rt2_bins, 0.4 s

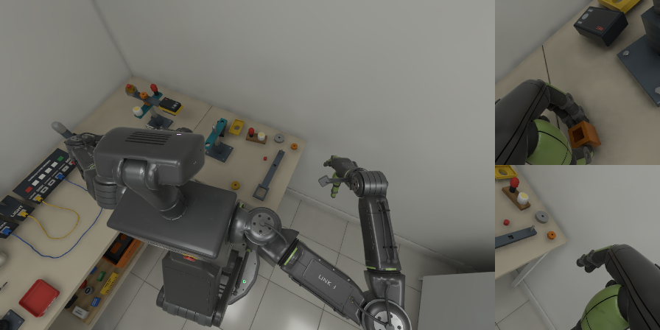R 300 -410 305, 0 0 -100, 97 26 0, 96, tips 15 -12 123, 23 106 124, 6 106 125, -10 40 66, -21 39 60. L 464 260 24, 1 -1 -100, -99 16 -1, 20, tips 15 -27 124, 24 -61 125, 7 -62 125, -10 -40 64, -21 -40 58. Base. Camera -96 -225 1017, 46 14 -88, 27 -96 -1

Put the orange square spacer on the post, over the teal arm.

0 128 128 128 128 128 128 0 128 128 128 128 128 128 128 128 128 128 128 128 128 128 128 128 127 133 128 128 128 241 128 126 127 128 130 127 128 130 127 128 128 125 129 128 126 128 128 128
